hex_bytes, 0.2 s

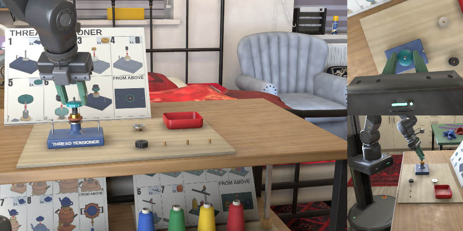R -235 211 997, 3 87 49, 100 0 -7, 36. Camera 328, 0 24 97, 100 0 0

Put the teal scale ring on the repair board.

88A80A72C8037F8802FDC
